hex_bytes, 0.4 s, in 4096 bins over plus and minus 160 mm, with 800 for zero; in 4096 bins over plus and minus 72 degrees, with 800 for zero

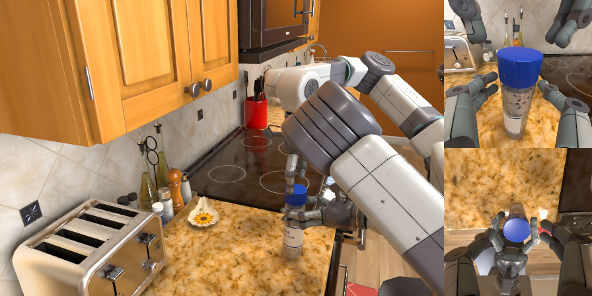R 167 381 702, 0 100 0, 40 0 92, 74, tips 0 -46 145, 12 45 147, -12 45 147. L 171 459 699, -79 20 57, 59 0 81, 66, tips 0 42 146, 12 -41 147, -12 -41 147. Camera 610, -1 38 93, 100 4 0

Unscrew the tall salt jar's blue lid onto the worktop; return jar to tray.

7F87FC7FA80080080068D8008008008008008008008008007FA8137EF80080080079F800800800800800800800800800
